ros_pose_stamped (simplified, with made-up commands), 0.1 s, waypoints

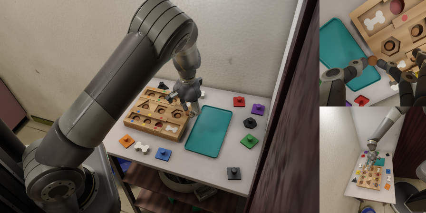R 522 295 88, 0 4 -100, -17 98 4, 18, tips 0 -22 175, 30 96 176, 0 19 177, -30 97 175. Base. Camera 234 -392 914, 16 67 -72, 93 -36 -12
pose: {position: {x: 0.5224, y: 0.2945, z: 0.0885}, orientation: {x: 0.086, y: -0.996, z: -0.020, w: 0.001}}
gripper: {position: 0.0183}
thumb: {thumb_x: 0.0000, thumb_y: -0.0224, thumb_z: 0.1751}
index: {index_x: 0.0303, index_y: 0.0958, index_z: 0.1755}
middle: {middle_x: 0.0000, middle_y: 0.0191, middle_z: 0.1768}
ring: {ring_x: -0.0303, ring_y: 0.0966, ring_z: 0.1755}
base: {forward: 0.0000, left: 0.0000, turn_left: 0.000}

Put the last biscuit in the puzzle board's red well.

pose: {position: {x: 0.4569, y: 0.3122, z: 0.0886}, orientation: {x: 0.191, y: -0.981, z: -0.037, w: 0.009}}
gripper: {position: 0.0039}
thumb: {thumb_x: 0.0000, thumb_y: -0.0166, thumb_z: 0.1731}
index: {index_x: 0.0303, index_y: 0.0943, index_z: 0.1758}
middle: {middle_x: 0.0000, middle_y: 0.0117, middle_z: 0.1740}
ring: {ring_x: -0.0303, ring_y: 0.0945, ring_z: 0.1767}
base: {forward: -0.0007, left: 0.0000, turn_left: 0.000}
